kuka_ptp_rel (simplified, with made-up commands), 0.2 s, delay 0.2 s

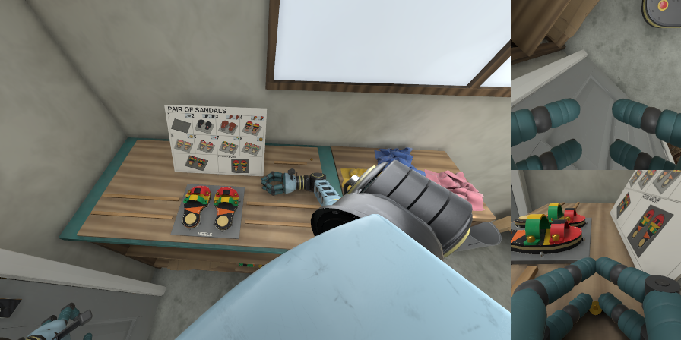R joints -1 20 30 46 105 -85 -32, 413 -358 892, 69 71 -14, 72 -69 0, 0, tips 18 -6 130, 19 7 131, -19 10 131, -19 -11 131. L joints -18 8 13 128 13 -101 -6, 342 315 962, 17 0 -98, -98 0 -17, 22, tips 19 19 109, 19 -19 109, -19 -19 109, -19 19 109. Torso joints 873. Base. Head -40 53. Camera 108 -48 1565, 46 -39 -80, -64 -77 0

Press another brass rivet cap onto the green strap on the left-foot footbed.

R: PTP_REL {A1 -0.06, A2 0.23, A3 0.14, A4 -0.27, A5 0.09, A6 -0.30, A7 -0.13}
L: GRIP(21.3)
